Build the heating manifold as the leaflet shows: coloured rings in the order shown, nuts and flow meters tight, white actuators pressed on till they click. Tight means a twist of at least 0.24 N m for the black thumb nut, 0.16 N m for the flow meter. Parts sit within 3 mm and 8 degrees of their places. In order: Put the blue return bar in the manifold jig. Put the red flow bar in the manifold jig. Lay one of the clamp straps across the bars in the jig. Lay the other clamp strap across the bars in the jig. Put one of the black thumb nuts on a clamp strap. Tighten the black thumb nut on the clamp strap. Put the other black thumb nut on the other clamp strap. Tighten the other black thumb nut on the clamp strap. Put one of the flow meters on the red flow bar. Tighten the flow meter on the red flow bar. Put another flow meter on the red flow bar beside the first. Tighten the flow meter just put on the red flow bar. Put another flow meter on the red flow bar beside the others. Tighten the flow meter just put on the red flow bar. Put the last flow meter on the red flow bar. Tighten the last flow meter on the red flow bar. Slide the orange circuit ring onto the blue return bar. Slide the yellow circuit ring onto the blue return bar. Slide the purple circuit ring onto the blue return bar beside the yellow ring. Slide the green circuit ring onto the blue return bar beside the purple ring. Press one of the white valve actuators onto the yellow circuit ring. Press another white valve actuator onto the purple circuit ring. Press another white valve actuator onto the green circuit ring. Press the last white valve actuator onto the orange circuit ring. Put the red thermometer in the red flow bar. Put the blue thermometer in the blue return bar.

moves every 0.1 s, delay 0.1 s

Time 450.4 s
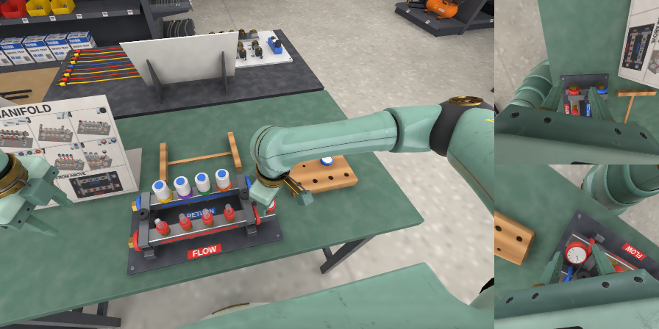C553 R512635313501600500446501416051e584566311 L408608293500600500506500600047e371572233

hold
hold
R500491499500500500509
R502481501
R511477509
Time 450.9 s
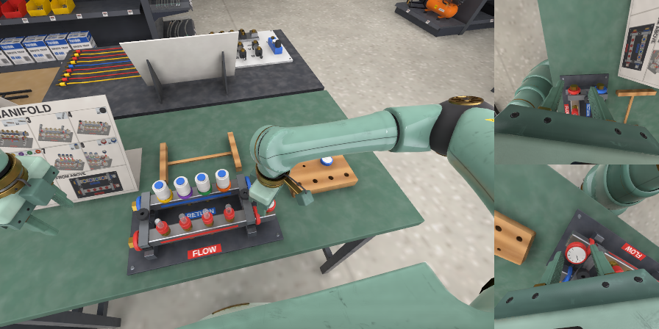C553 R512634313501600500446501416059e584565311 L408608293500600500506500600047e371572233

R521479519
R530490528
R535501532500500500500
R537507534
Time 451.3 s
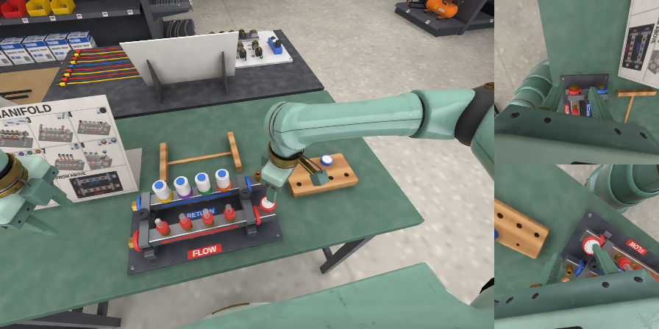C553 R520626320501600500446501416060e591559310 L408608293500600500506500600047e371572233

R537507534
R537507534
R538507535
R538507535
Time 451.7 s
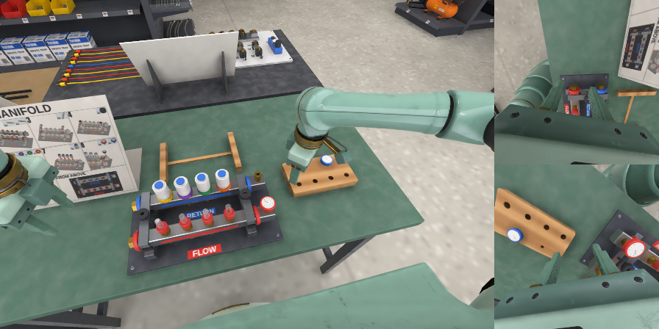C553 R536629335500600500446500416060e601559305 L408608293500600500506500600047e371572233

R538507535
R537507535
R537507535501500500500
R536510534
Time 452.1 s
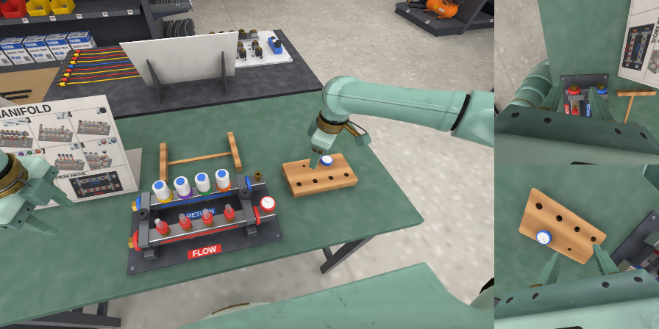C553 R552633350500600500446500416060e604559302 L408608293500600500506500600047e371572233

R533515531
R522520521
R510521511
R503515504
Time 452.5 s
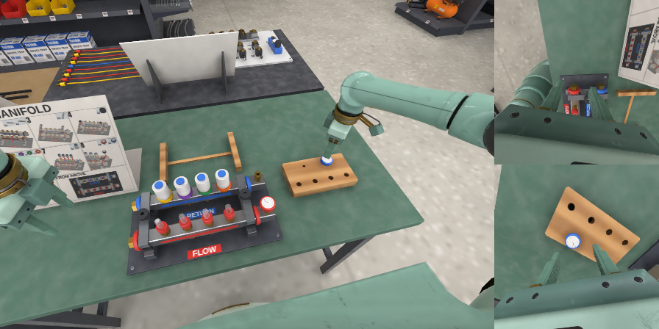C553 R566639362500600499446499416060e602562302 L408608293500600500506500600047e370572233

R501507501501500500500
R500502500
hold
hold
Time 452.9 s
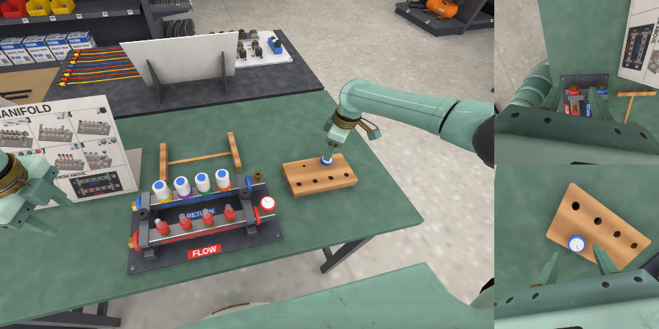C553 R567644363500600500446500416060e601564303 L408608293500600500506500600047e371572233

hold
hold
R500509500500500500493
R500518500
R499519500
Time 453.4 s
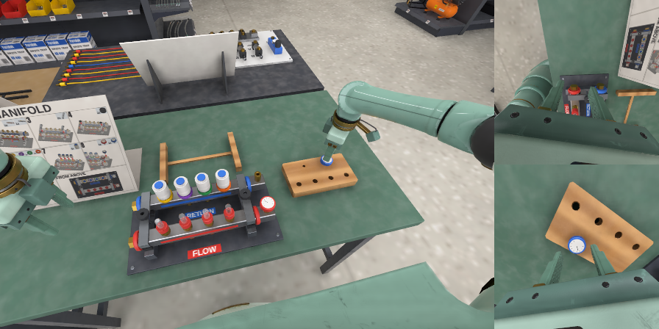C553 R567647363500600500446500416053e600565303 L408608293500600500506500600047e371572233

R500514500
R500512500
R500510500
R500508500
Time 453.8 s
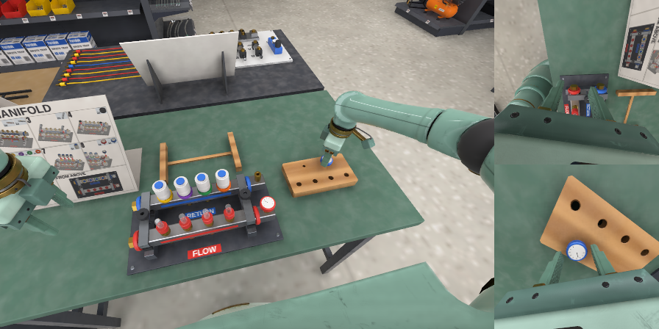C553 R567653363500600500446500416053e597569303 L408608293500600500506500600047e371572233

R500504500500500500460
R500500500500500500460
R500499499500500500460
hold
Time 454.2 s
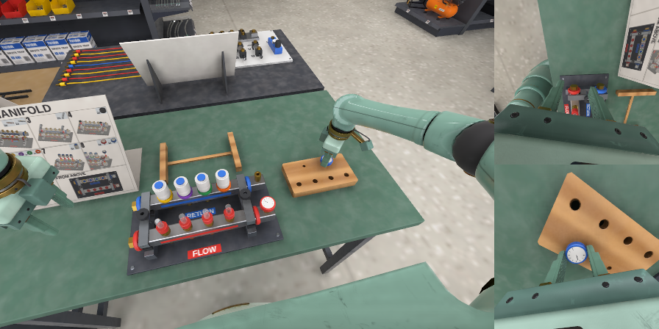C553 R566655363500600500446500416039e596570303 L408608293500600500506500600047e371572233

R501499500
hold
hold
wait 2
R500490499
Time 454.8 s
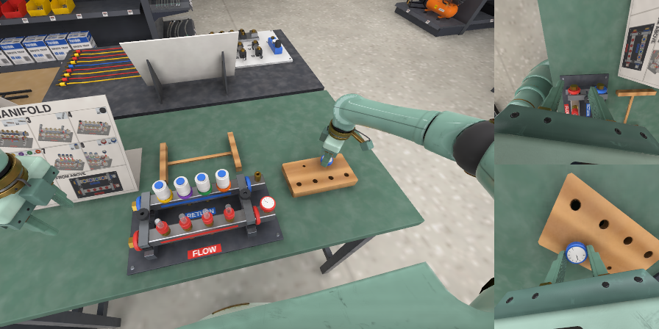C553 R567654363500600500446500416039e596570303 L408608293500600500506500600047e371572233

R499480499
R496468497e511482500
R491460495e511478501
R479463489
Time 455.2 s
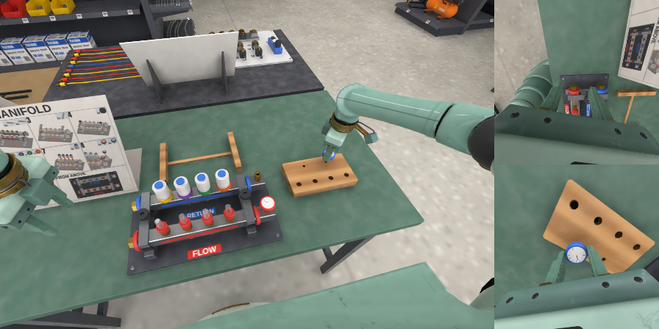C553 R565644363500600501446501416039e600566303 L408608293500600500506500600047e371572233

R466472484
R459478481
R456481480
R455482480
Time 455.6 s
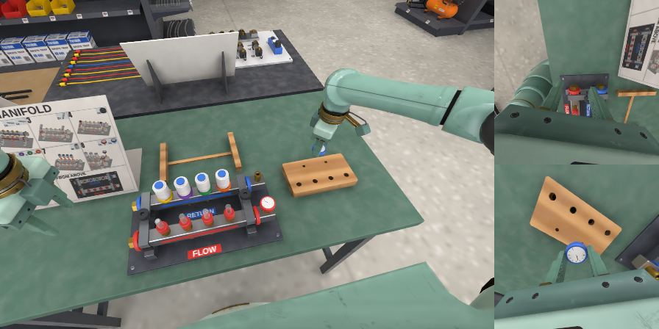C553 R551632357500600501446501416039e601560304 L408609293500600500506500600047e371572233

R455482480
R455482480
R456482481
R457482481
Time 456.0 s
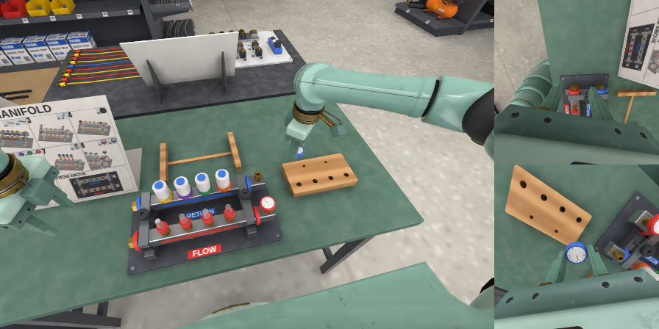C553 R532625348500600500446500416039e594558309 L408609293500600500506500600047e371572233

R457482481
R456484480
R457489481
R470502487
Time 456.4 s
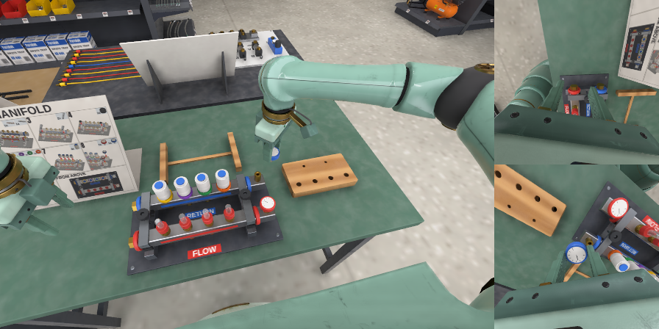C553 R513618340500600500446500416039e583554314 L408609293500600500506500600047e371572233

R484514493
R495514497
R499507499
hold
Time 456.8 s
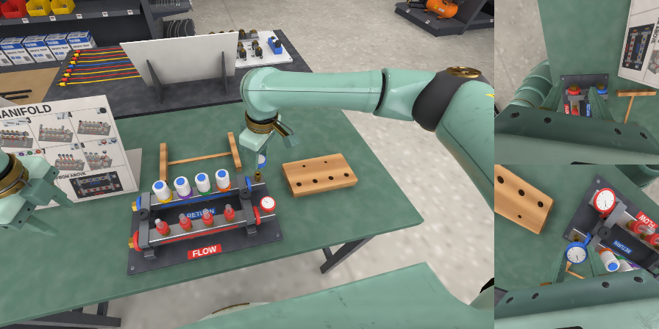C553 R506622337500600500446500416039e576556316 L408609293500600500506500600047e371572233

R499500499
hold
hold
R501500500
hold
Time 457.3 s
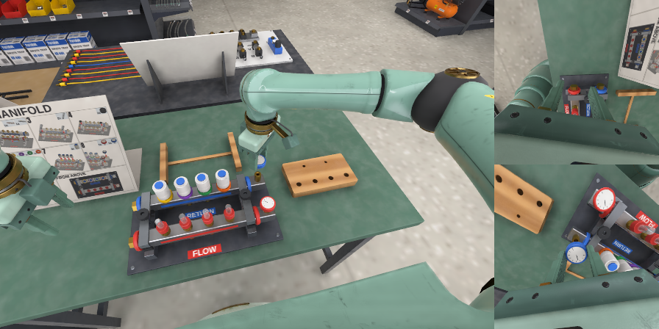C553 R506622337500600500446500416039e576557316 L408609293500600500506500600047e371572233

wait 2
R500510500
R501519500
R501519499
R500514500
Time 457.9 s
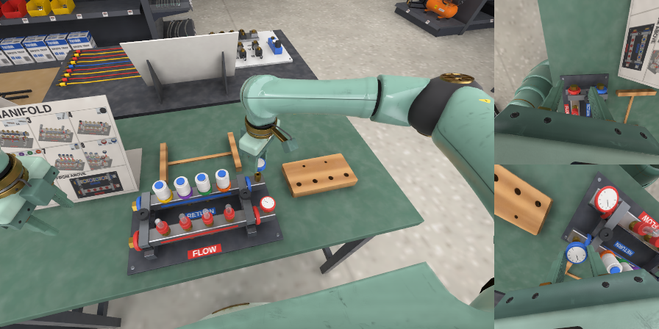C553 R506627338500600500446500416039e576559316 L408609293500600500506500600047e371572233

R500512500500500500500
R500512499
R500512500
R500511500
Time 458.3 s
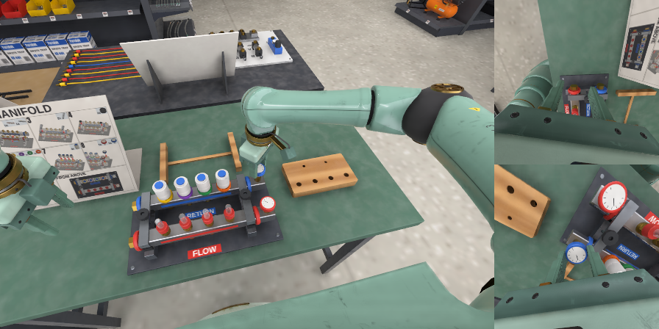C553 R506633337500600500446500416039e575563315 L408609293500600500506500600047e371572233

hold
hold
hold
R501500500500500500514
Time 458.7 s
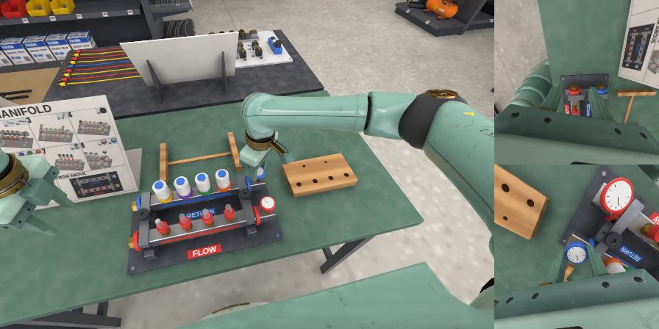C553 R506635337500600500446500416039e574564314 L408609293500600500506500600047e371572233

R501500500500500500512
hold
R500500499
hold
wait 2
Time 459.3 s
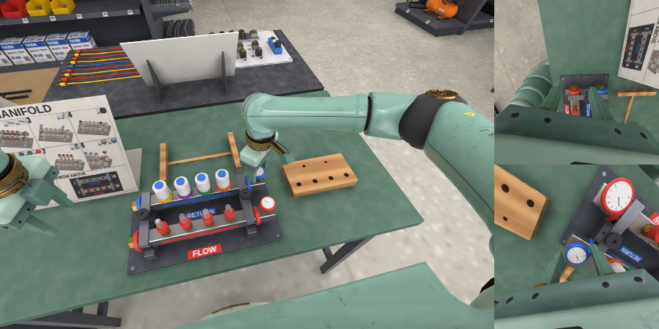C553 R507636337500600500446500416051e574565314 L408609293500600500506500600047e371572233

R500490500500500500540 L500499500500500500540
R502480500500500500540 L500499500500500500540
R509469499500500500540 L500500499500500500540
R517461497500500500519 L501500499500500500523
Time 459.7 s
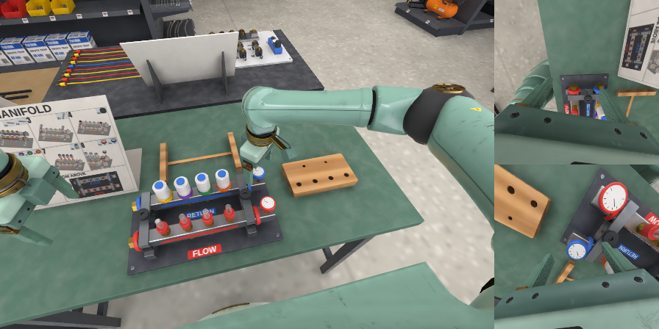C553 R507630337500600500446500416102e575562315 L408608293500600500506500600102e371572233

R525458496
R530460496
R527467496
R521475497
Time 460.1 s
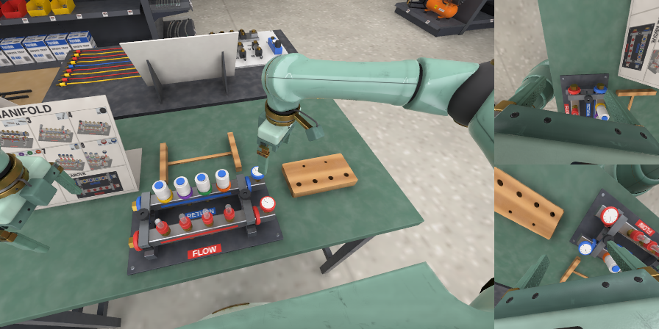C553 R518613336499600501446500416110e586552314 L408609293500600500506500600110e371572233

R512486498
hold
hold
hold
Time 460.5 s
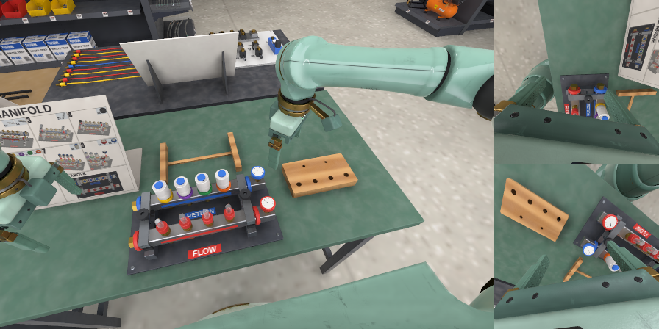C553 R522608336500600500446500416110e592548312 L408609293500600500506500600110e371572233

hold
hold
hold
hold
